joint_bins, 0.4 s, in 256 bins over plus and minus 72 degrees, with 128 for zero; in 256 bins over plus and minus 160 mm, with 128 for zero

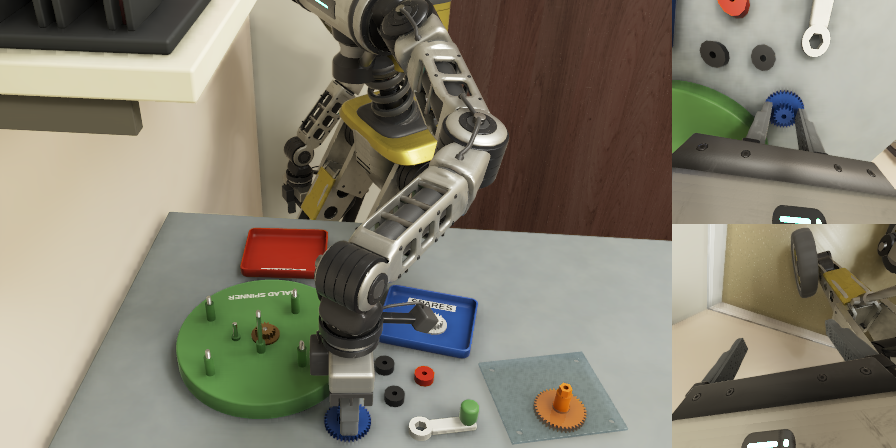R joints -42 9 -1 83 9 -41 0, 42 -271 459, 0 0 -100, 0 100 0, 110. L joints 57 73 -53 50 -100 88 -52, 391 647 862, 0 0 -100, 44 90 0, 34. Torso joints 377. Base. Camera 660 1136 1532, -37 -73 -58, -89 45 0

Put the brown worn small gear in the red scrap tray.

128 128 128 128 128 128 128 255 133 129 129 130 125 134 133 78 128 128 128 128
